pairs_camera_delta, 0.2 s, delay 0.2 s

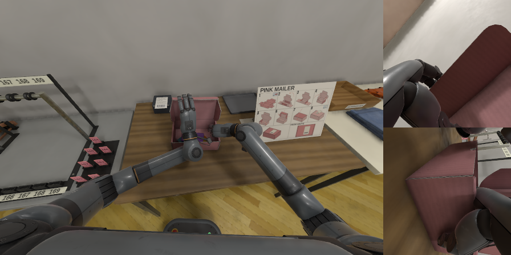R 135 24 729, -8 -5 100, -100 1 -8, 3, tips 16 37 123, 24 56 124, 6 57 124, -14 58 121. L -23 -106 592, -23 -72 65, -1 68 74, 66, tips 17 -7 124, 28 -91 124, 6 -87 125, -16 -88 121. Base. Head 2 49. Camera 1382, 0 -65 -76

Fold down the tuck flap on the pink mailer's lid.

R: position x=+0 y=+5 z=+6 rotation rx=+1.0 ry=-0.2 rz=-0.2 grip=-3 thumb thumb_x=+7 thumb_y=+32 thumb_z=-16 index index_x=-1 index_y=-16 index_z=-8 middle middle_x=+0 middle_y=-9 middle_z=-5 ring ring_x=+0 ring_y=-4 ring_z=-1 | L: position x=+4 y=+40 z=+14 rotation rx=-14.1 ry=+2.0 rz=-2.6 grip=-5 thumb thumb_x=+0 thumb_y=-1 thumb_z=+0 index index_x=-1 index_y=+10 index_z=+1 middle middle_x=+0 middle_y=+0 middle_z=+0 ring ring_x=+0 ring_y=+4 ring_z=+0 | base forward=+0 left=+0 turn_left=+0.0
